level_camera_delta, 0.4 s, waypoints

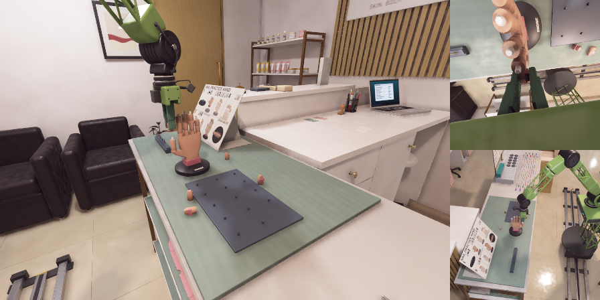R -185 183 654, 0 100 0, 59 0 -81, 17. Base. Camera 362, -1 37 93, 100 3 0

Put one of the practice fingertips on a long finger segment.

R500506500500500500483 B500500500
